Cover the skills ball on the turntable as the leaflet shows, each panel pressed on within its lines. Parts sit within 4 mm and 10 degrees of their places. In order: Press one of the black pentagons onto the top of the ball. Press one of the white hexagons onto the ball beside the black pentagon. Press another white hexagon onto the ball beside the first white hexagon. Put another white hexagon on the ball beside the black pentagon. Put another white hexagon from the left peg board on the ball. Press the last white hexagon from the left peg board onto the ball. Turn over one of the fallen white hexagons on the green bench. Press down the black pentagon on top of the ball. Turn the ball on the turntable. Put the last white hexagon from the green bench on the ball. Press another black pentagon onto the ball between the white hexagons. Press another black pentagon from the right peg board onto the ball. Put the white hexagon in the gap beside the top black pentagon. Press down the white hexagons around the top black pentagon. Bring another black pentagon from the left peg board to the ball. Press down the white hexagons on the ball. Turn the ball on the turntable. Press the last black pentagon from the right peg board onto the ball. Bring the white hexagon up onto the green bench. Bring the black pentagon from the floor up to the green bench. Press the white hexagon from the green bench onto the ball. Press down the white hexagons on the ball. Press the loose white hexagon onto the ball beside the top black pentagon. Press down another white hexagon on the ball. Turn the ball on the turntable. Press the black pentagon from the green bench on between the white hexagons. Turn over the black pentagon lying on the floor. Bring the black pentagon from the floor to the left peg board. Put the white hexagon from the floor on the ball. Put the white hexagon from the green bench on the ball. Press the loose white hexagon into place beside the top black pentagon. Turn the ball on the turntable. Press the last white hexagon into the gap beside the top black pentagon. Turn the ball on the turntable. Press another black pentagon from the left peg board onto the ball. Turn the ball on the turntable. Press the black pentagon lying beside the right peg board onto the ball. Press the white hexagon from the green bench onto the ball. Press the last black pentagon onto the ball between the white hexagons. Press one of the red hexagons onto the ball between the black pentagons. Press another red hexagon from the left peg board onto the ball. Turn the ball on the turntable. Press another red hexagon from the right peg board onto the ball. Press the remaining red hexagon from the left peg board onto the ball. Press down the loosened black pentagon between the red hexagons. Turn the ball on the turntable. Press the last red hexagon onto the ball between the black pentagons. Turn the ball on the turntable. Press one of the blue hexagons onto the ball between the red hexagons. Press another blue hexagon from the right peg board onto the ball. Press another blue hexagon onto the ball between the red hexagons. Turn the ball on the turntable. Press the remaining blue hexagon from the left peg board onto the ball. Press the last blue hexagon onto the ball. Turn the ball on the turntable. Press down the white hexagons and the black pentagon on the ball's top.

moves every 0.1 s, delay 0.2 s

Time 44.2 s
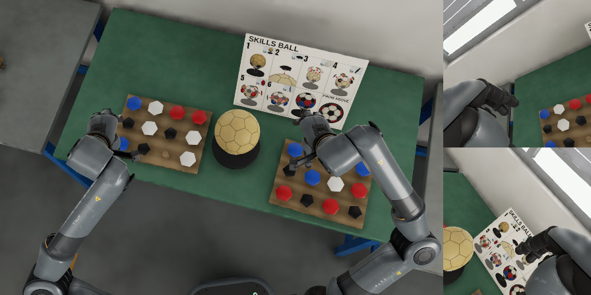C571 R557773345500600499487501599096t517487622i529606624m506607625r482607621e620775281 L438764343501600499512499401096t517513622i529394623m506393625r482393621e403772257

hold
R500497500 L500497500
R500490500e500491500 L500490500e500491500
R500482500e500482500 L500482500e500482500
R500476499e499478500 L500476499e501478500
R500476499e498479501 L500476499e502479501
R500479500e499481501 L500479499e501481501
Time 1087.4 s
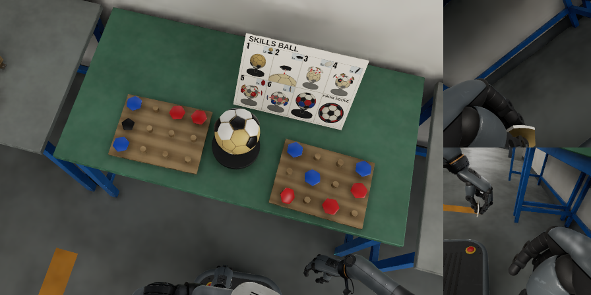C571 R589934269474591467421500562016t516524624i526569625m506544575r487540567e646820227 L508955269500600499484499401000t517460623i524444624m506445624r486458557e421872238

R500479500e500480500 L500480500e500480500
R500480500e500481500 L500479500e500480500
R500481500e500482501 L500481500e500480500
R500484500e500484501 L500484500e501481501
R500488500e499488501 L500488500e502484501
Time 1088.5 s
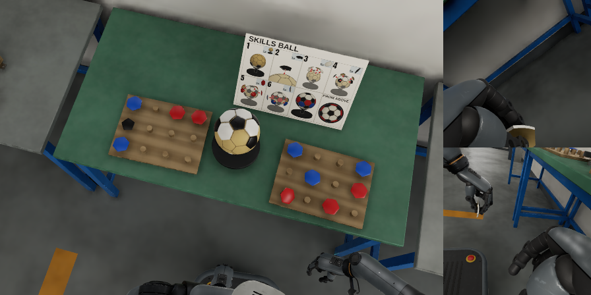C571 R589919269474591467421500562016t516524624i526569625m506544575r487540567e646804227 L508940269500600499484499401000t517460623i524444624m506445624r486458557e422854238

R502498500t500498500i500502500 L498497501500501500500
R504496500t500495500i500505500 L496495502500502500500
R505492499 L494492505501503499500
R507489499 L491488507501505499500
R510487500 L489484508501507498500
R512484501 L487481510502508498500
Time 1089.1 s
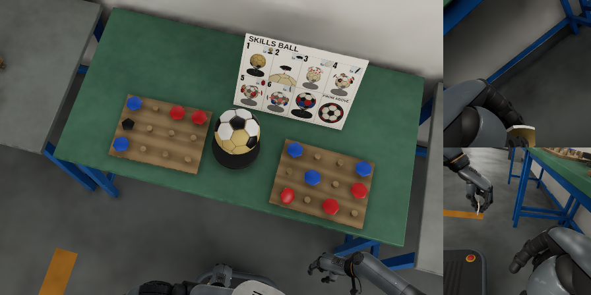C571 R590917269474591467421500562022t516520624i526573625m506544575r487540567e646802227 L507938270500600500481500402000t517460623i524444624m506445624r486458557e420852239

R513481502 L485478512502509498500
R514479502499501500500 L484476513502510497500
R514477503 L485474515502512497500e474468519
R514475504 L486472516503513497500e476465521
R513473506500501501500 L486470517503514497500
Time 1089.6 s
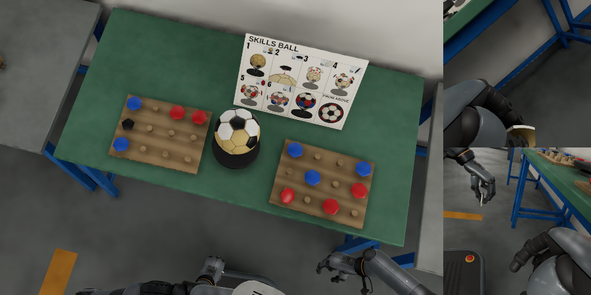C571 R597908269474591467422500562024t516519624i526574625m506544575r487540567e646792226 L499927276504600502466504406000t517460623i524444624m506445624r486458557e407841245

R512472508 L488469517503515496500
R511471510500501500500 L490468518503516496500
R509471512 L492468520503517496500
R507470515499501500500 L495468520503517496500
R505470517 L498468521503518495500
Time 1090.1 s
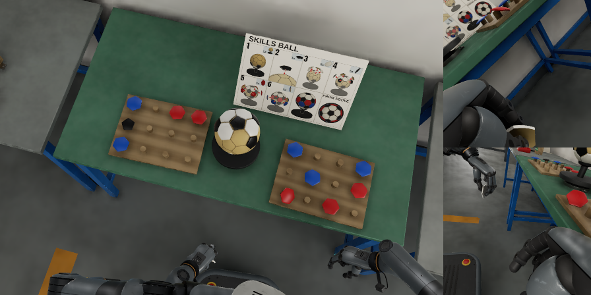C571 R604893273473591468423500564024t516519624i526574625m506544575r487540567e644778226 L493910285512599506442512420000t517460623i524444624m506445624r486458557e396820255

R502470518500501501500 L501468521503519495500
R500471519 L504470520503519496500
R498474520500501500500 L506474519503518496500
R497476520500502500500 L507478518503517496500
R496477521 L509479518503517496500
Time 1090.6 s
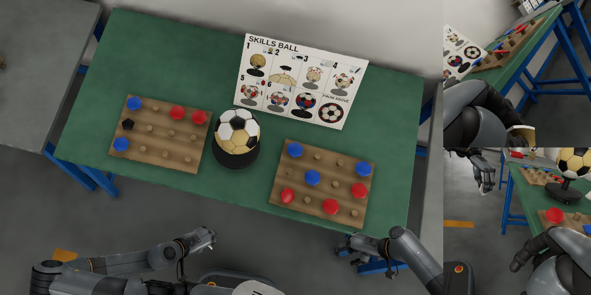C571 R606876283473591468424500565024t516519624i526574625m506544575r487540567e641768227 L493892297522597507419522446000t517460623i524444624m506445624r486458557e392801260

R494476525500501500500 L512476521503518495500
R492476528500501500500 L515476523504519495500
R491478529 L517478523504520495500i500505498
R491480529500502500500 L519480522503518496500
R490481529 L520482522502514497500
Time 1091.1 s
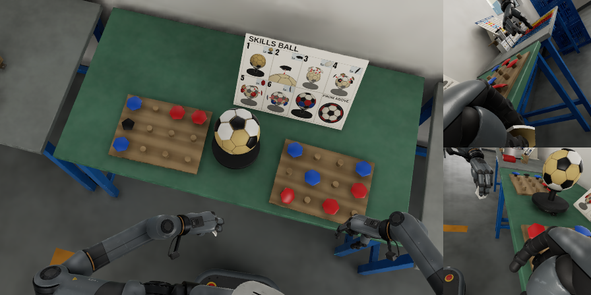C571 R603863296472591468425500567024t516519624i526574625m506544575r487540567e641767227 L499879307532595504408532478000t517460623i524444624m506445624r486458557e393810258

R490483530 L520485521502508498500
R490485530500501501500 L520487521
R490487528500502501500 L520489521
R491489527 L519491521
R491492526 L518493520
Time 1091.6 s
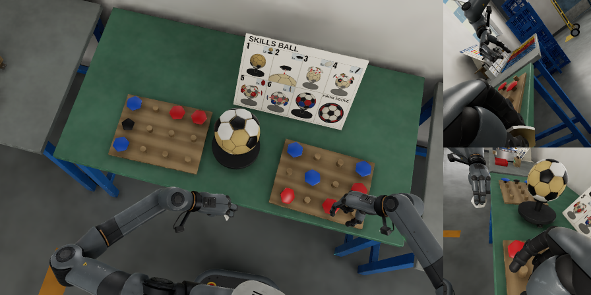C571 R598853312471590468427500568024t516519624i526574625m506544575r487540567e645779231 L510870319537593500407537500000t517460623i524444624m506445624r486458557e400819272

R492494526501501500500 L517495519
R494495524501502500500 L516497519
R495497522 L514499519
R496498520500501500500 L512500517
R498499518 L510501517
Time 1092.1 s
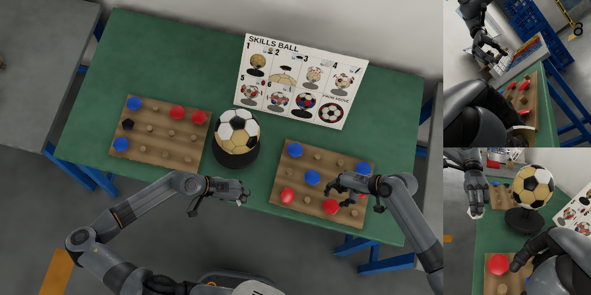C571 R594849326470590469428500570024t516519624i526574625m506544575r487540567e646792241 L520866330537593500407537500000t517460623i524444624m506445624r486458557e408822285

R499501517500501500500 L509502516
R499502515 L508503514
R500502513 L506503512
R501502510501501499500 L504502511
R501502508 L503503509
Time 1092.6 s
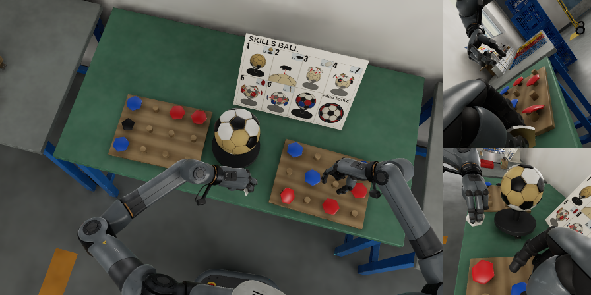C571 R592849337470590469429500571024t516519624i526574625m506544575r487540567e645799249 L526867339537593500407537500000t517460623i524444624m506445624r486458557e414825292

R501502507500501500500 L502503508
R501501505 L502502506
R501501503 L501501504
L501501502
R499500500
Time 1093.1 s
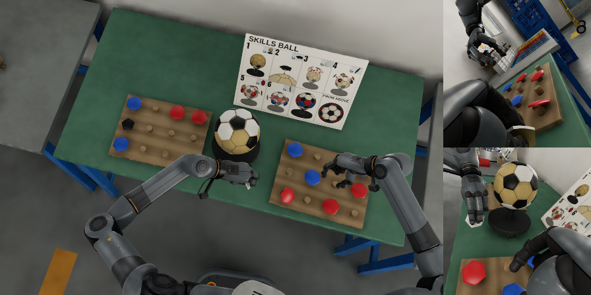C571 R593850341470590470430501572024t516519624i526574625m506544575r487540567e643802253 L528869344537593500407537500000t517460623i524444624m506445624r486458557e418827294

hold
hold
hold
L499504500
L499509500
L500514499
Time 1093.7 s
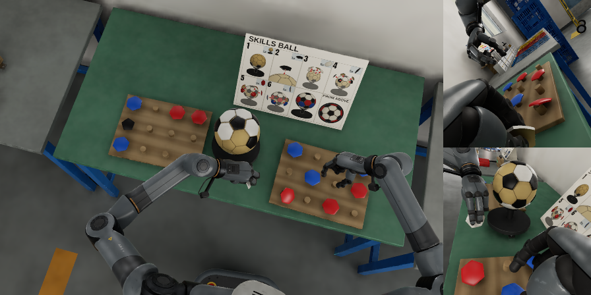C571 R593850342470591470430500572024t516519624i526574625m506544575r487540567e643802253 L528869344537593500407537500000t517460623i524444624m506445624r486458557e418827294

L501518499
L500520500
L500520500
L500517500
L500513500
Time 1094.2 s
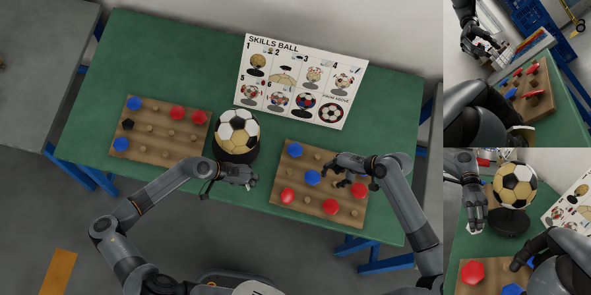C571 R593850341470591470430500572024t516519624i526574625m506544575r487540567e643802253 L528877344537593500407537499000t517460623i524444624m506445624r486458557e420831293

L500508500
L499505500
L499503500
hold
hold
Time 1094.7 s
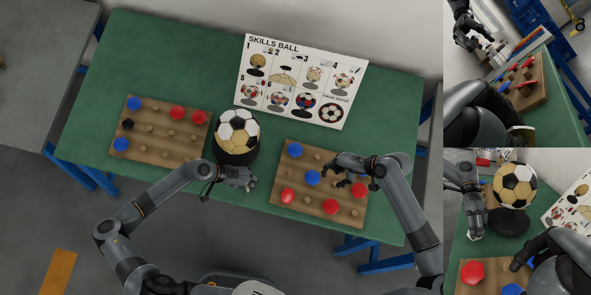C571 R593850341470591470430500572024t516519624i526574625m506544575r487540567e643802253 L528884345537593500407537499000t517460623i524444624m506445624r486458557e422834292

hold
L500500500
L500501500
L500502500
L500500500
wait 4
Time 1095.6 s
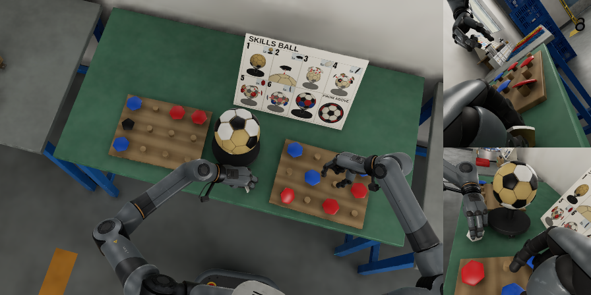C571 R593850341470591470430500572024t516519624i526574625m506544575r487540567e643802253 L528884345537593500407537499000t517460623i524444624m506445624r486458557e422834292

hold
hold
hold
L500501499
L500502499
L500500500
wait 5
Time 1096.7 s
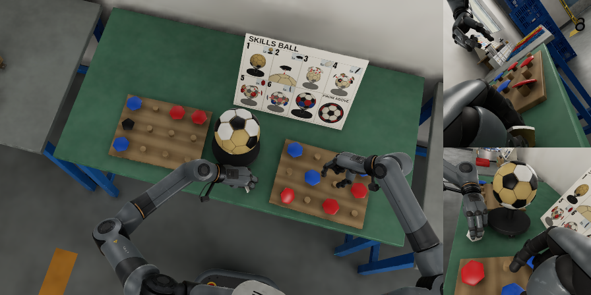C571 R593850341470591470430500572024t516519624i526574625m506544575r487540567e643802253 L528884345537593500407537499000t517460623i524444624m506445624r486458557e422834292

hold
hold
L500501499
L500502499
L500503500
L500500500
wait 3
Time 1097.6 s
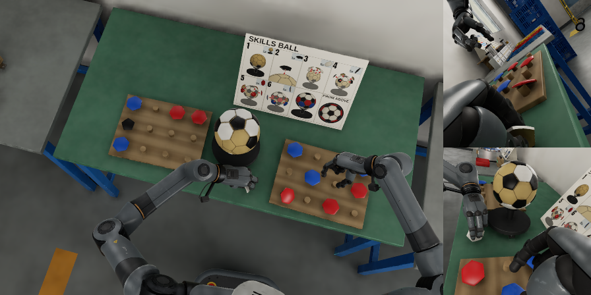C571 R593850341470591470430500572024t516519624i526574625m506544575r487540567e643802253 L528884344537593501407537499000t517460623i524444624m506445624r486458557e422834292

hold
hold
Lt502493497
L500501500
hold
hold
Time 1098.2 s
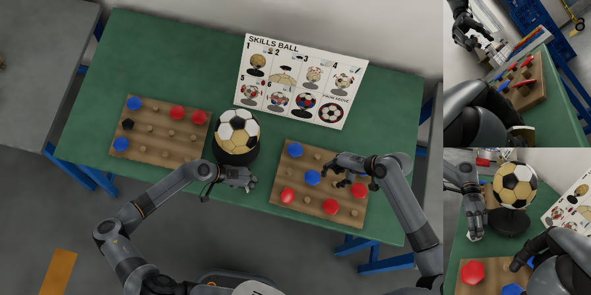C571 R593850341470591470430500572024t516519624i526574625m506544575r487540567e643802253 L528884345537593501407537499000t517460623i524444624m506445624r486458557e422834292

Lt501494499i500503499m500503499
L500500500t500498500i500501500m500501500
L499499500t500501500i500499500m500499500
L497499500t500500499i500501500m500500499
L497499500t500500499i500499500m500499500
L497499500i500501500m500501500
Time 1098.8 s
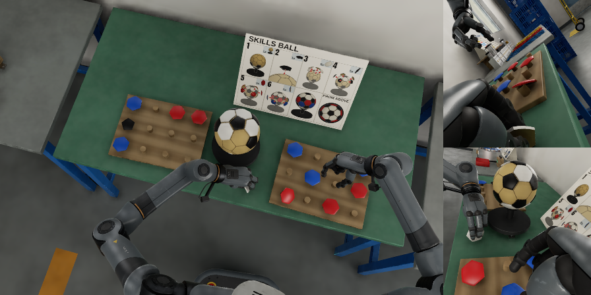C571 R593850341470591470430500572024t516519624i526574625m506544575r487540567e643802253 L527884345537593500407537499000t517461623i524443624m506444624r486458557e422834292

L498500500t500502500i500497500m500497500
L498500500t500503500m500497500r500500501
L497500500t500510501i501491500m500491500r500501504
L497500500t500505501i500497500m500497501r500501505
L498500500t500508501i501493500m500493501r500501505
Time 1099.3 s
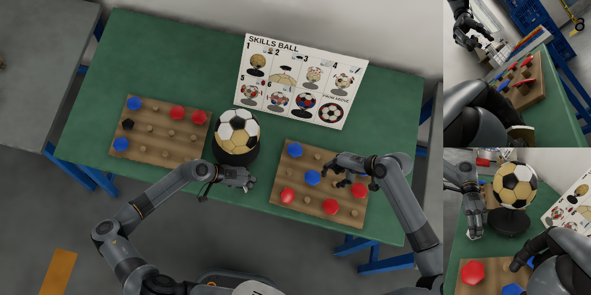C571 R593850341470591470430500572024t516519624i526574625m506544575r487540567e643802253 L526884345537593500407537499004t517463623i525441624m506442624r486458557e421834291

L498500499t500503500i500498500m500498500r500501505
L497500499t500508500i501492500m500492500r500501505
L497500500t500502500i500499500m500498500
L497500500t500506500i501494500m500494500
L497499500t500502500i500498500m500498500
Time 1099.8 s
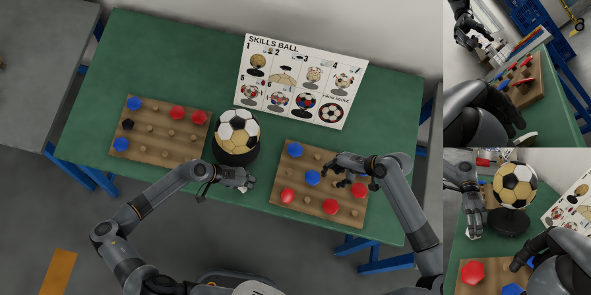C571 R593850341470591470430500572024t516519624i526574625m506544575r487540567e643802253 L524884344537593501407537499022t517472623i525433625m506434624r487459565e420834290

L497499500t500508500i501492500m500493500
L497499500t500502500i500498500m500498500
L497499500t500507500i501494500m500494500
L497498500t500502500i500499500m500498500
Lt500507500i501493500m500493500
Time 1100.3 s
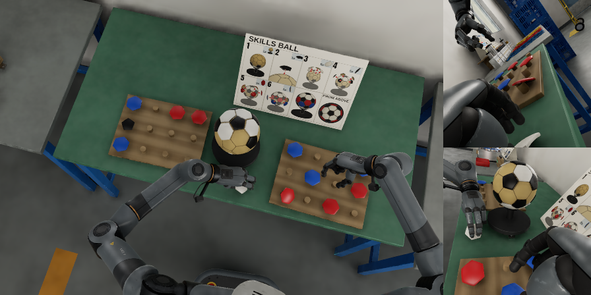C571 R593850341470591470430500572024t516519624i526574625m506544575r487540567e643802253 L523884344537593501407537499037t517480624i526426625m506427625r487460566e419833290

L498499500t500502500i500498500m500498500
L497499500t500507500i501493500m500494500
L497498500t500511500i501490500m500490500
L496494499t500511500m500490500
L495489499m500493500
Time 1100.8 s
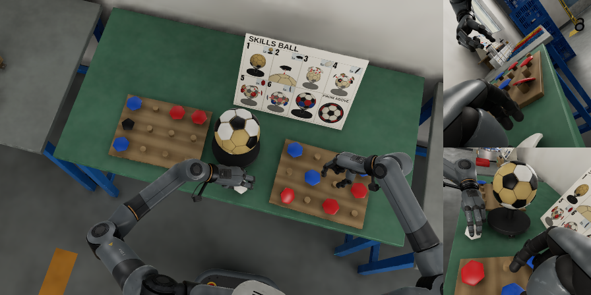C571 R593850341470590470430500572024t516519624i526574625m506544575r487540567e643802253 L521883345537593501407537499048t517485624i527420625m506421625r487460566e418833289

L497483500
L499479501
L500475500
L500475500
L500484500
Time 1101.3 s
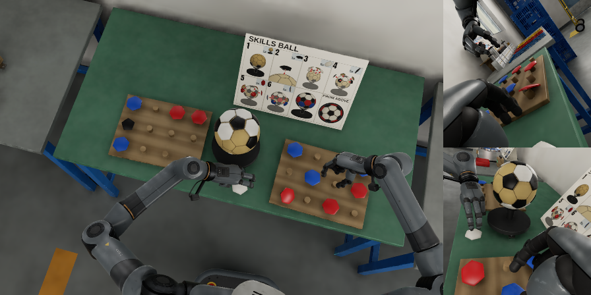C571 R593850341470591470430500572024t516519624i526574625m506544575r487540567e643802253 L520876345537593501407537499068t517496624i527411625m506411625r487460566e415829290

hold
L500500500
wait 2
Lt500502500i500497500m500505499
Lt500507500i501492501m500522491
Lt500512499i501487500m500537474
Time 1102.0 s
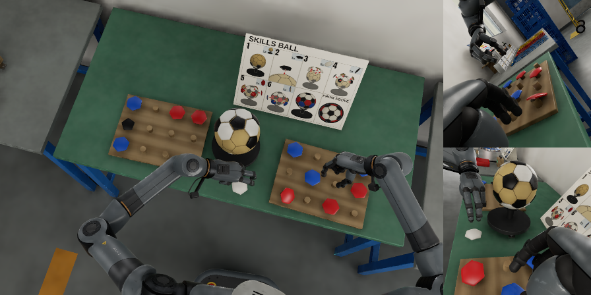C571 R593850341470591470430500572024t516519624i526574625m506544575r487540567e643802253 L520869344537593500407537499068t517496624i527411625m506411625r487460566e414826291

Lt500514499i501487499m500538460
Lt501511498m500523461
hold
Lm500501491
Lm500500497
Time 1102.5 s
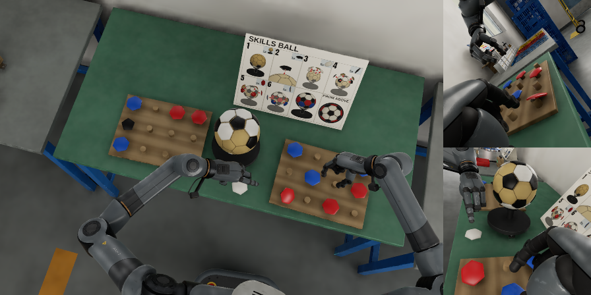C571 R593850341470591470430500572024t516519624i526574625m506544575r487540567e643802253 L520869344537593500407537499070t517512622i529396624m506454586r487460566e414826291

Lt500493502i500503501
R498500500500501500500 L497499501499498500500t499487502i499508501
R496501499500503500500 L493498502499495499500t500485502i499511501
R493502498500506500500 L488496503498491498500t500489501i499510500
R491502498500509500500 L484495503496488498500
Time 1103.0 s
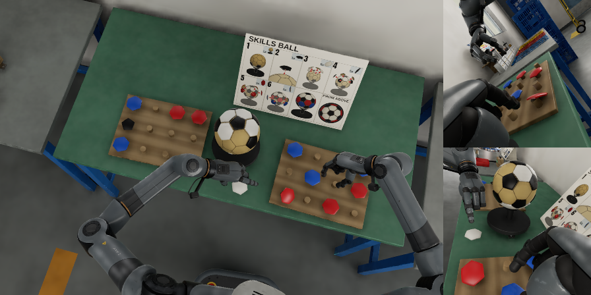C571 R593850342470590470431500572024t516519624i526574625m506544575r487540567e643802253 L519869345537593500407537498064t517508623i528400625m506456575r487460566e413825290

R488503498499512500500 L480495504495483497500i500506499
R484505498499514500500 L476494506495479496500t499498498i499509499
R482506498500515499500 L468492508494477496500t499493499i499510499
R479506498500515500500 L462490510493475496500t500491500i499511500
R479506498500514500500 L458490511493474496500t500490500i499512500
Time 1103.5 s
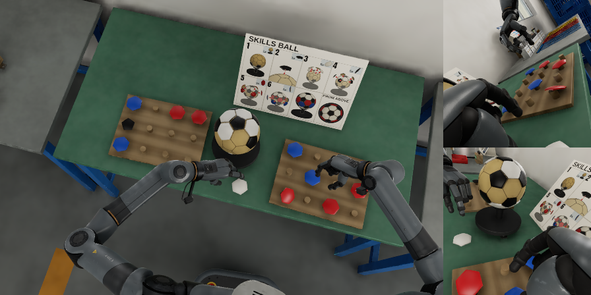C571 R587852341465590475445502584024t516519624i526574625m506544575r487540567e645799249 L510866347541591504414541470045t517496624i527414625m506456575r487460566e405821281

R480506497500512500500 L455490513493474496500t500491500i499510500
R481505498500510500500 L452490515493474496500t500492500i500505500
R482506498500510500500 L450490516493474496500t500492500i500502500
R482506498500510500500 L448491517493474496500t500501500i500504500
R481507498500510500500 L447491518493474495500t500495499i499509498m500500498r500500498
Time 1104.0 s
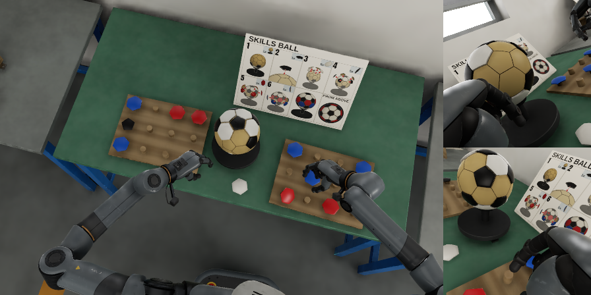C571 R575855340460590484467502594024t516519624i526574625m506544575r487540567e645798246 L486861355544589513442539428023t517483624i526430625m506456575r487460566e395807267

R480507499500510500500 L447492519493474496500t500497500i500499500m500501500r500500501
R479508498500510500500 L447493520493474496500t501492499i500503499m500500499r500500499
R478508499500511500500 L448494522493473496500t500499500i500495501m500500501r500500501
R476509498499511500500 L450496522493474496500
R473510499499512500500e489531511 L453497521493476497500
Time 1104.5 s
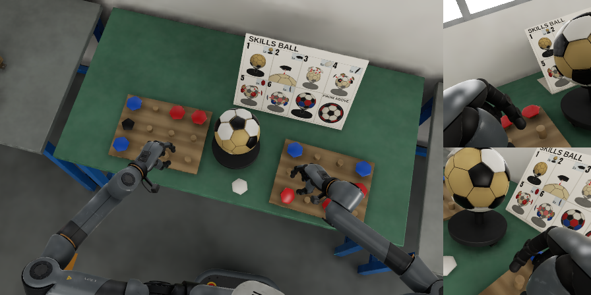C571 R565859339458590491485503599024t516519624i526574625m506544575r487540567e644805248 L456856365543587522488530405015t517477624i525433624m506456575r487460566e392791259

R470512499500514500500e484536513 L457498520494477497500
R467514499500516500500e478542515 L460500520495477497500
R465515499500517500500e472543517 L464504519495477497500
R465516499500517500500 L466507521494476497500
R465517500500518500500 L467510523493475497500
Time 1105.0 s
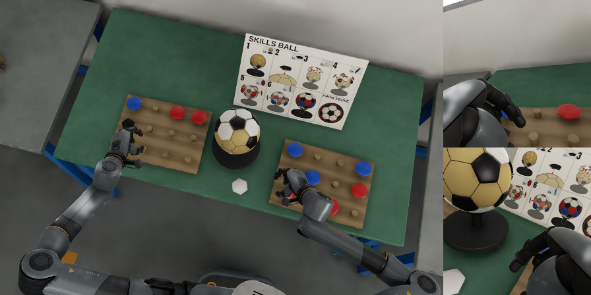C571 R549865339457590500511505599024t516519624i526574625m506544575r487540567e636824254 L432855377539587529533517407017t517477623i526431625m506456575r487460566e394779264

R467518501499518500500 L473514524492474497500
R469518502499517500500 L479517525492474497500
R474517502500516499500 L486519523493476497500
R479516502500515499500e469516512 L493520521495479497500
R484514502500511500500 L499521519496484498500
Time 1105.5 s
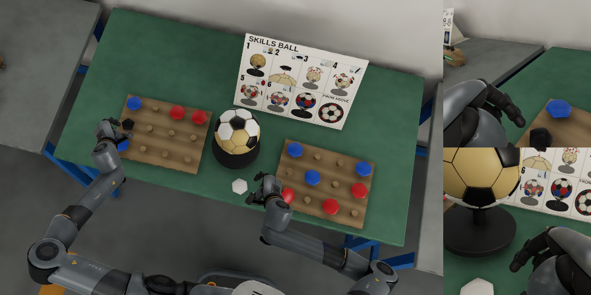C571 R531874340459590513543506590024t516519624i526574625m506544575r487540567e616844263 L415861389530589533573500432017t517477623i526431625m506456575r487460566e395790272

R488512503500507500500 L503521517497489499500
R492510503500504500500 L505517513499494500500
R495507502500502500500 L505512508
L504506503
hold
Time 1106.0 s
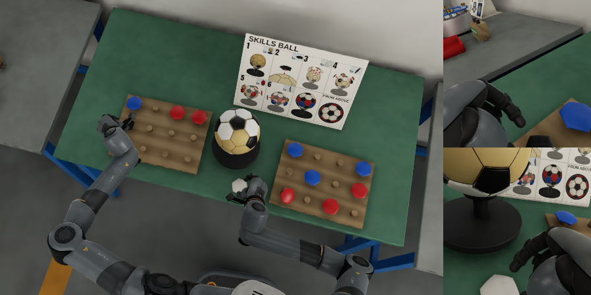C571 R522881341463591521559506581024t516519624i526574625m506544575r487540567e604850267 L413872398525591533588493454017t517477623i526431625m506456575r487460566e401804284

R500500499 L501499500500500500500
hold
hold
L503504502501497500500
L506508504503494501500
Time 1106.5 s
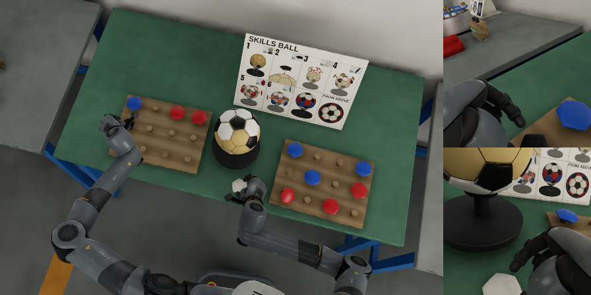C571 R522882341463591521559506580024t516519624i526574625m506544575r487540567e603851267 L414874399525591534588493454017t517477623i526431625m506456575r487460566e402806285

L506510505504494501500
L506509504503495500500
L503507502
L501506501
L500505500
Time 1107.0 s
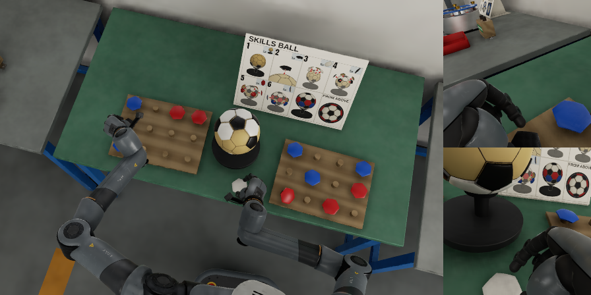C571 R522882342463591521559506580024t516519624i526574625m506544575r487540567e603851267 L416878401521590539592495461017t517477623i526431625m506456575r487460566e405810287

L500504500
L500502500
hold
Lt500497500i500503500
hold
